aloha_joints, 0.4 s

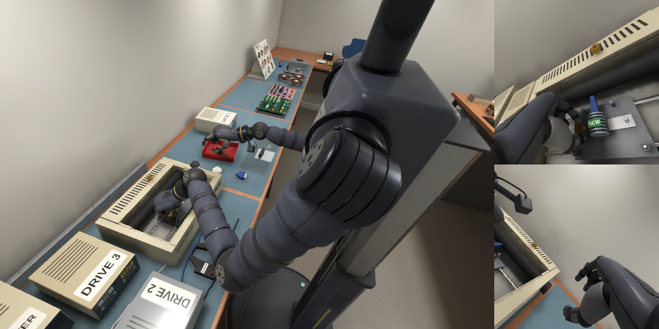R joints -15 21 -2 114 32 -26 -18, 503 -229 180, 56 10 -82, 77 31 56, 32, tips 15 14 124, 15 79 125, 6 43 74, -10 41 66, -21 39 59. L joints 19 7 -45 84 -16 -78 67, 522 60 62, 0 0 -100, -94 -35 0, 7, tips 13 -30 125, 19 -59 126, 6 -45 70, -10 -40 63, -21 -40 57. Torso joints 864. Base. Camera 130 491 764, 21 -74 -63, -93 -35 10
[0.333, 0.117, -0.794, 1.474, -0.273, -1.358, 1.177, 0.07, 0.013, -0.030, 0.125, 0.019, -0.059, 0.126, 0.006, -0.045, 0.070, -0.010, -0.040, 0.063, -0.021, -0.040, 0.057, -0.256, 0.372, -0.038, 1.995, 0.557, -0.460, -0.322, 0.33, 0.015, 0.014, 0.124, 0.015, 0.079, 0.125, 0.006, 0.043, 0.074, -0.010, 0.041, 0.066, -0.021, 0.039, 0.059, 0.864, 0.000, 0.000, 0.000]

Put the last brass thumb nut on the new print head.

[0.334, 0.119, -0.792, 1.473, -0.270, -1.355, 1.174, 0.00, 0.012, -0.051, 0.121, 0.021, -0.042, 0.120, 0.006, -0.045, 0.070, -0.010, -0.040, 0.063, -0.021, -0.040, 0.056, -0.254, 0.369, -0.039, 1.995, 0.554, -0.463, -0.322, 0.33, 0.015, 0.015, 0.124, 0.015, 0.079, 0.125, 0.006, 0.043, 0.074, -0.010, 0.040, 0.066, -0.021, 0.039, 0.059, 0.864, 0.000, 0.000, 0.000]
